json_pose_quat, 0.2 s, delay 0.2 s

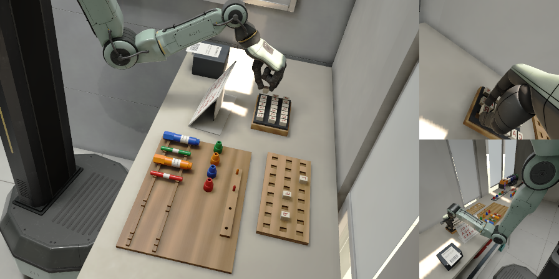R 618 242 75, 6 1 -100, 99 11 6, 5, tips 19 39 148, 21 73 150, 8 54 76, -13 52 67. Base. Camera 767 -869 805, -20 72 -67, 93 36 11
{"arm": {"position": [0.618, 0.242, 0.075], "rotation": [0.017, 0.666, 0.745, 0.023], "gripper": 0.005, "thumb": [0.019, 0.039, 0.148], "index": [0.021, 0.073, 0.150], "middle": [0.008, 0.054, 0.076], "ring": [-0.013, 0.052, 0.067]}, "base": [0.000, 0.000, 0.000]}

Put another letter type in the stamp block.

{"arm": {"position": [0.617, 0.241, 0.056], "rotation": [0.017, 0.666, 0.745, 0.022], "gripper": 0.000, "thumb": [0.021, 0.052, 0.145], "index": [0.023, 0.061, 0.146], "middle": [0.008, 0.053, 0.076]}}
